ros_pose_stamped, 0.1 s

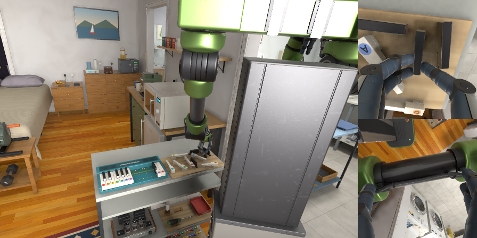R 274 -200 1611, 0 0 -100, 100 0 0, 126, tips 0 -75 146, 12 74 147, -12 74 147. L 631 151 893, 0 0 -100, 55 -83 0, 8, tips 0 13 144, 12 -12 146, -12 -12 146. Base. Camera -619 191 1641, 92 12 -38, 15 -99 6
right_pose: {position: {x: 0.2741, y: -0.2000, z: 1.6115}, orientation: {x: -0.707, y: -0.707, z: 0.000, w: 0.001}}
right_gripper: {position: 0.1261}
right_thumb: {thumb_x: 0.0000, thumb_y: -0.0749, thumb_z: 0.1456}
right_index: {index_x: 0.0115, index_y: 0.0736, index_z: 0.1467}
right_middle: {middle_x: -0.0115, middle_y: 0.0736, middle_z: 0.1467}
left_pose: {position: {x: 0.6312, y: 0.1511, z: 0.8928}, orientation: {x: -0.957, y: -0.289, z: -0.001, w: 0.001}}
left_gripper: {position: 0.0079}
left_thumb: {thumb_x: 0.0000, thumb_y: 0.0127, thumb_z: 0.1438}
left_index: {index_x: 0.0115, index_y: -0.0124, index_z: 0.1455}
left_middle: {middle_x: -0.0115, middle_y: -0.0121, middle_z: 0.1457}
base: {forward: 0.0000, left: 0.0000, turn_left: 0.000}

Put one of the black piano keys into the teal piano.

right_pose: {position: {x: 0.2743, y: -0.2000, z: 1.6114}, orientation: {x: -0.707, y: -0.707, z: 0.000, w: 0.000}}
left_pose: {position: {x: 0.6313, y: 0.1510, z: 0.8928}, orientation: {x: -0.957, y: -0.289, z: -0.001, w: 0.001}}
left_gripper: {position: 0.0000}
left_thumb: {thumb_x: 0.0000, thumb_y: 0.0032, thumb_z: 0.1405}
left_index: {index_x: 0.0115, index_y: -0.0052, index_z: 0.1432}
left_middle: {middle_x: -0.0115, middle_y: -0.0050, middle_z: 0.1433}
base: {forward: -0.0002, left: 0.0000, turn_left: 0.000}
